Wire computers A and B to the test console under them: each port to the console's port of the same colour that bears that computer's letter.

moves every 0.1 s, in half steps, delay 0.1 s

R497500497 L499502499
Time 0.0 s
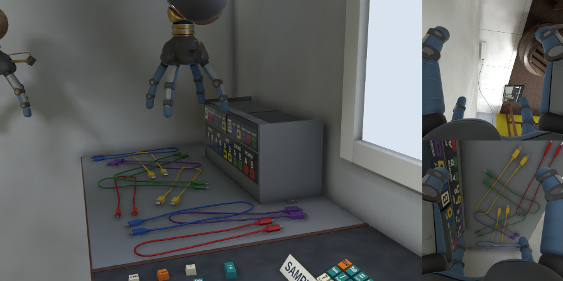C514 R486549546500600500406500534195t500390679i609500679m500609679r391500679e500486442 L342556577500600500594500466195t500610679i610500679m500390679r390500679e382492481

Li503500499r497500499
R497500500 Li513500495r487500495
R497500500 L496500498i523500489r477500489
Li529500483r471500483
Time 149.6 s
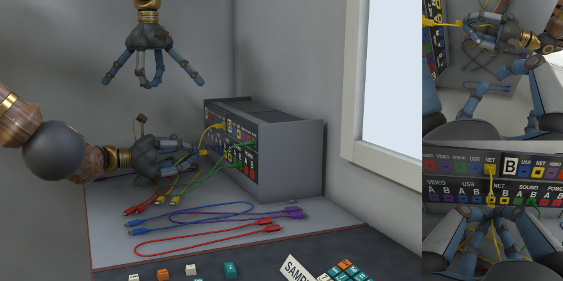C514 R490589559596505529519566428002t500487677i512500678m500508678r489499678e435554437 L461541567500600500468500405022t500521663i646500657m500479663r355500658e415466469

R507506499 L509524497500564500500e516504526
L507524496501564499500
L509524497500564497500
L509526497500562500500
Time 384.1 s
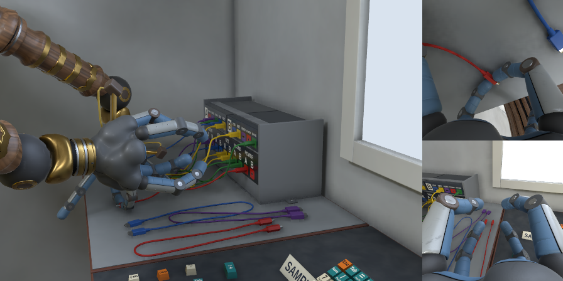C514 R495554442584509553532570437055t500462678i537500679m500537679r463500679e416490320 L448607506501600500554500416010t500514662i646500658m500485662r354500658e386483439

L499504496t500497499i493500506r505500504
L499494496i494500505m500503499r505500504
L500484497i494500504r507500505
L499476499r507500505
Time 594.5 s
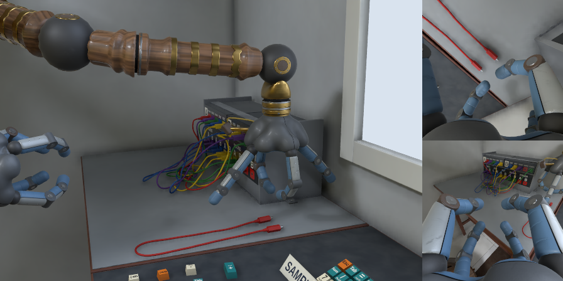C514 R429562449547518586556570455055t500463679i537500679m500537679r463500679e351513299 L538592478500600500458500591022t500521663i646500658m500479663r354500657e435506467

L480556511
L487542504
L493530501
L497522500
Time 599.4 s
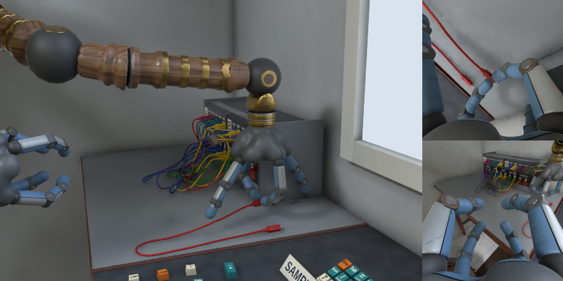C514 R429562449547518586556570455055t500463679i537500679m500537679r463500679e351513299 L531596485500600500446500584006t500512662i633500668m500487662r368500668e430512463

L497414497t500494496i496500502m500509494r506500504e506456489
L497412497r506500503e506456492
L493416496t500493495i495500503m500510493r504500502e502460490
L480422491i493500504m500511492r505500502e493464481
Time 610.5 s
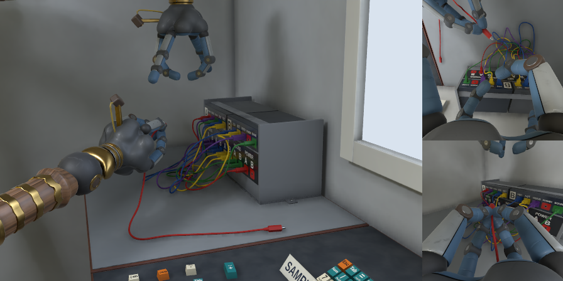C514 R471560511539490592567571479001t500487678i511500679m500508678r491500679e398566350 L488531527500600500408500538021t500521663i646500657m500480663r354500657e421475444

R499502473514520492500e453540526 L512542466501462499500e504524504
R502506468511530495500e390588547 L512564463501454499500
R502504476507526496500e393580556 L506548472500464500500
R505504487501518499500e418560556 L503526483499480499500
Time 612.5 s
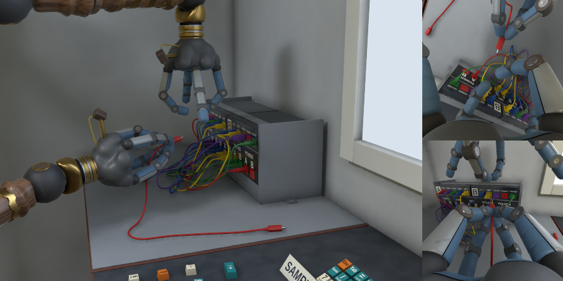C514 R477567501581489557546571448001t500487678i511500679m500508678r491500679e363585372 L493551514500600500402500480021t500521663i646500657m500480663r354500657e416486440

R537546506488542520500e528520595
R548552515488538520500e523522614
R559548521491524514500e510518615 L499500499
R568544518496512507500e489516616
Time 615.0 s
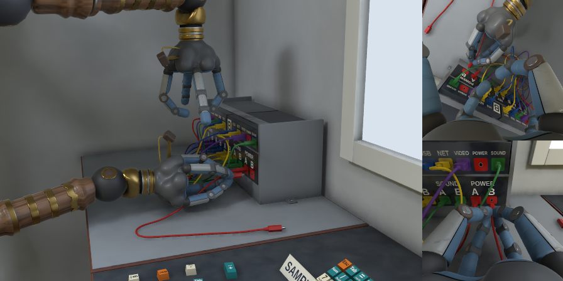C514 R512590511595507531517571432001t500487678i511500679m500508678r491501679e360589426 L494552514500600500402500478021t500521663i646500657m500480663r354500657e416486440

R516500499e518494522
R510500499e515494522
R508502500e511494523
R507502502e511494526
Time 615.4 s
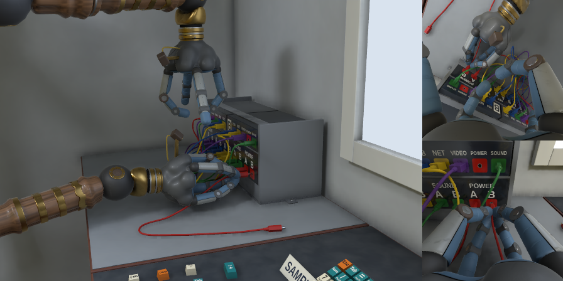C514 R516590512594508533518570431001t500487678i511500679m500508678r491501679e363588427 L494552514500600500402500478021t500521663i646500657m500480663r354500657e416486440

R507500502e509494524
R507500502e509494524
R507500499
hold
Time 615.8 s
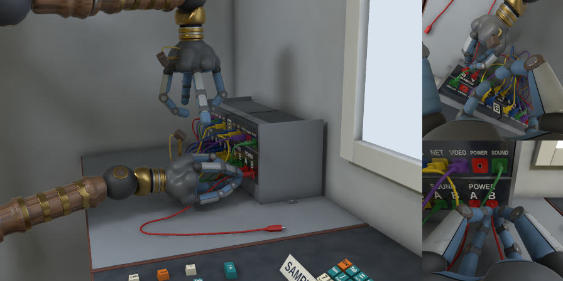C514 R518590512594508533518570431001t500487678i511500679m500508678r491501679e365588428 L494552514500600500402500478021t500521663i646500657m500480663r354500657e416486440

hold
R508500500
R516500502t500514492i477500485m500479486r523499485e514492529
R518502502t500518488i471500480m500473480r529499479e516492531
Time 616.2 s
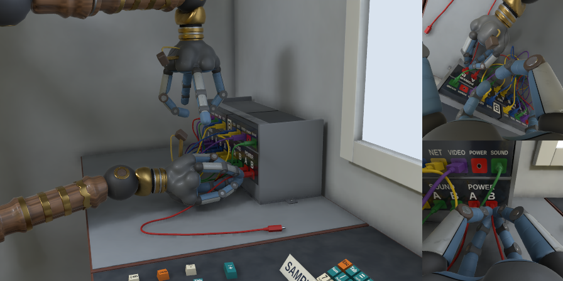C514 R518590513594508533518570431001t500487678i511500679m500508678r491501679e365588429 L494552514500600500402500478021t500521663i646500657m500480663r354500657e416486440

R520502500501500499500e513490534
R524502499t500518488i471500480m500473480
R528502501
R528502501
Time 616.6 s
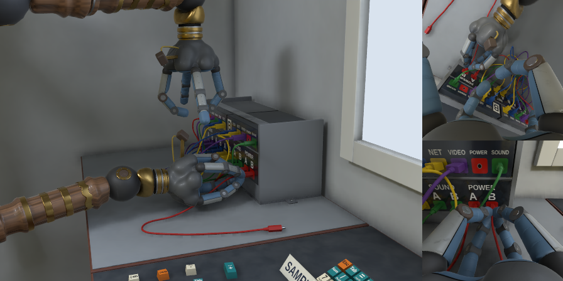C514 R519591513594507534519570432000t500487678i510500678m500507678r492501678e367587429 L493552514501600500402501478021t500521663i646500657m500480663r354500657e416486440

R528502501
hold
hold
R521502496
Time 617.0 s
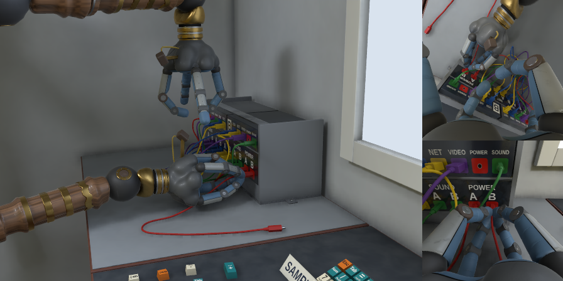C514 R519591513594507534519570432000t500487678i510500678m500507678r492501678e367587429 L493552514500600500402501478021t500521663i646500657m500480663r354500657e416486441

R514502495
R506502492
R500500492t500518489i472500481m500474481
R499500493t500512492i481500487m500483487r519500486
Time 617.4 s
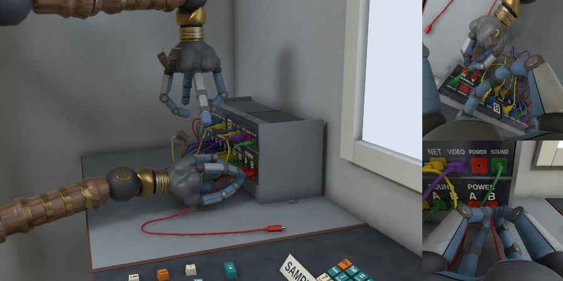C514 R519591513594507533519571432000t500487678i510500678m500507678r492501678e366587428 L494552514500600500403500478021t500521663i646500657m500480663r354500657e416486441

R499500493t500500498i498500496m500501497r501499496
R499500493t500492501i510500500m500514501r488499500
R496500493t500491501i513499501m500516502r486499501
R493500493t500491502i512499502m500514503r486499502
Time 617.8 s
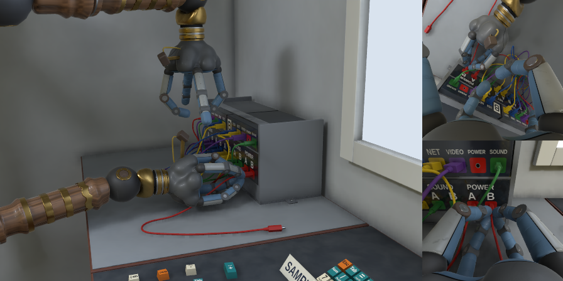C514 R519591512594507533519571432012t500482678i514500677m500513677r486500677e366588428 L494552514500600500403500478021t500521663i646500657m500480663r354500657e416486440

R492500494t500494501i506500501m500506501r493500501e497496520
R480500491t500496501i501500501r498500501e490500510
R463500491e485504490
R449494482t500501500r501500500
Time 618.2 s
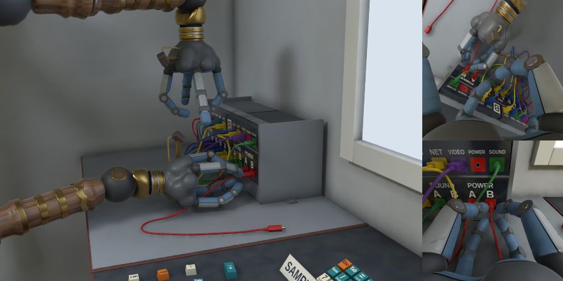C514 R516591511594507533519571432028t500475679i523500679m500523679r477500679e364588426 L494552514500600500402500478021t500521663i646500657m500480663r354500657e416486440

R440486477t500502500
R437476475t500503500
R440468477t500502500
R440466477
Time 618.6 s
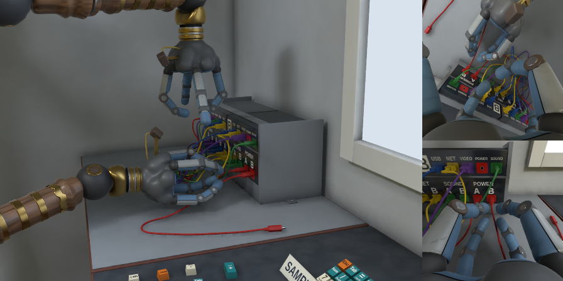C514 R505588507594507533519571432027t500476679i522500679m500523679r477500679e363590410 L494552514500600500402500478021t500521663i646500657m500480663r354500657e416486440

R439460462
R435452438
R444452413t500495499i505500499m500505500r495500500
R460458392500500500500t500489499i511500499m500511500r489500500
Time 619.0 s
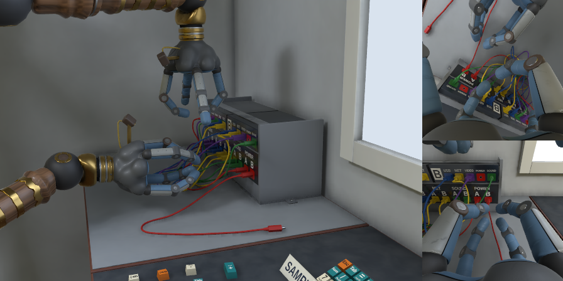C514 R489577497594507533519571432026t500477679i522500679m500523678r477500679e366588388 L494552514500600500402500478021t500521663i646500657m500480663r354500657e416486440

R474464378t500486500i514500500m500514500r486500500e507466388
R479464374e492460394
R480464375500502500500e487454396
R480466375e481446399
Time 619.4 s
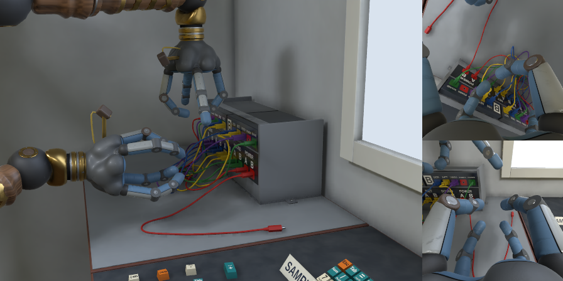C514 R483568471594508534519571432053t500463679i536500679m500536678r464500679e367579358 L494552514500600500402500478021t500521663i646500657m500480663r354500657e416486440

R486468372i501500500e474440403 L496502490500506500500
R494470370500500500500e469436407 L496506476500516500500
R506472370e468434417 L494512456500530500500
R514474370e469432427 L491516436500544500500
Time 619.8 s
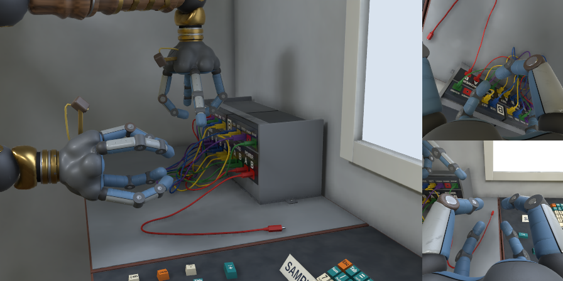C514 R481561444594508534518571432055t500463679i537500679m500537678r463500679e360564333 L493553511500600500401500486021t500521663i646500657m500480663r354500657e415486439

R524478372e473432437 L489518419500556500500
R534482376e480436447 L488522409500562500500
R539486385e500432448 L488524406500566500500
R538488398e525420443 L489526405500568500500
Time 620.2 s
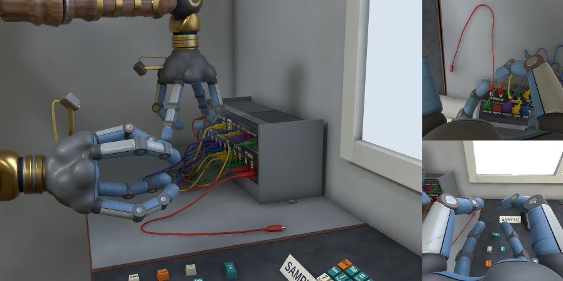C514 R487556418594508534518571432055t500463679i537500679m500537678r463500679e350547318 L491557493500600500404500529021t500521663i646500657m500480663r354500657e406489433

R531492417e536422448 L491526404500568500500
R524494441e538438464 L489524405500566500500
R513496465500502500500e533460479 L486524405500566500500
Re526480489 L486524405500566500500
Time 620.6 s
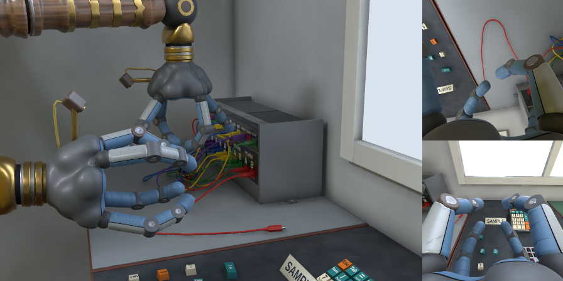C514 R494554402594508534518571432055t500463679i537500679m500537678r463500679e352532307 L489562473500600501432500573021t500521663i646500657m500480663r354500657e395493427

L494526407500568500500
L505528412499566501500
L537532437499554501500
L578538478499534499500e571510537
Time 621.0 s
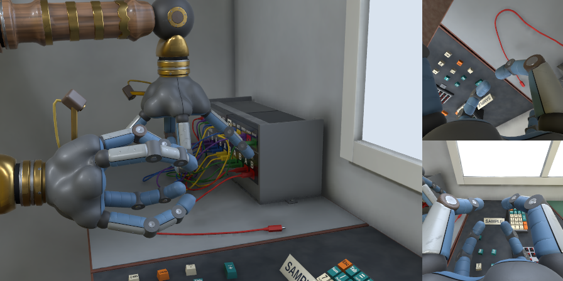C514 R494554401594509533518571431055t500463679i537500679m500537678r463500679e352530306 L489568453499600501476499597021t500521663i646500657m500480663r354500657e388498425

R500504497 L607542514499516499500e605504557
L617538532e616502572
L618534539e617504585
L618532539e614502596
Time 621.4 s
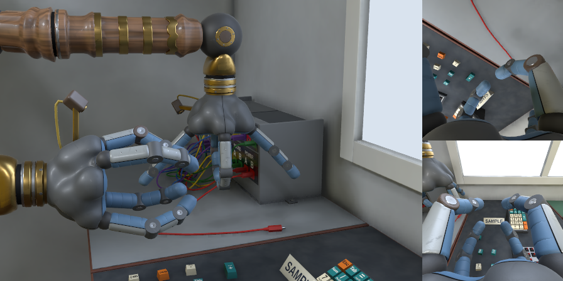C514 R494554401594509533517571431055t500463679i537500679m500537678r463500679e353530306 L512577456499600501488498599021t500521663i646500657m500480663r354500657e407500435

L611530538e608500604
L598528533e597500607
L579522527
L556514521
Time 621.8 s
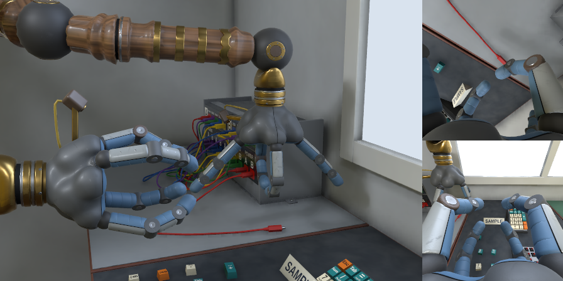C514 R494554401594509533517571431055t500463679i537500679m500537678r463500679e352530306 L534583463498600501488498599021t500521663i646500657m500480663r354500657e430500457

L534508512
L515502505
hold
hold
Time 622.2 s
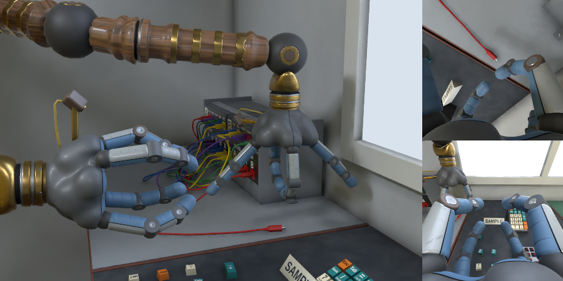C514 R494554401594509533517571431055t500463679i537500679m500537678r463500679e352530306 L541585466499600501487499599021t500521663i646500657m500480663r354500657e437500468

hold
hold
hold
R499502499 L501500499
L501500499
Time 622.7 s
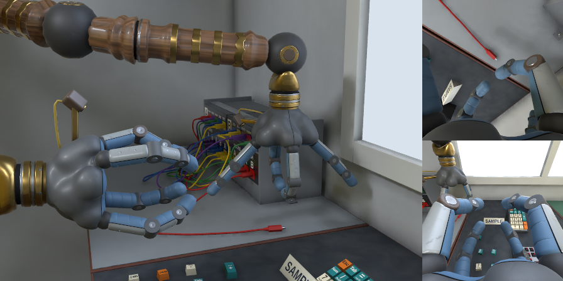C514 R494554401594509533517571431055t500463679i537500679m500537678r463500679e352530306 L541585466500600500487500599021t500521663i646500657m500480663r354500657e437500468

hold
R500502497
hold
hold
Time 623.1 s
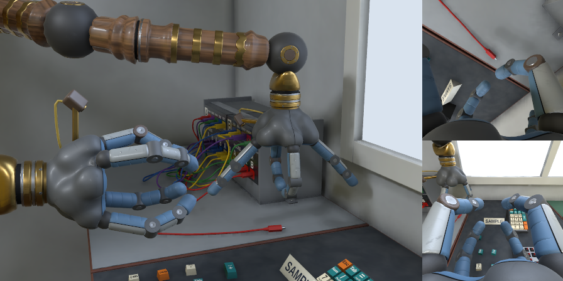C514 R494554401594509533517571431055t500463679i537500679m500537678r463500679e352530306 L541585466500600500487500599021t500521663i646500657m500480663r354500657e438500468

Re540474487
Re557454479
Re567442475
Re573438478
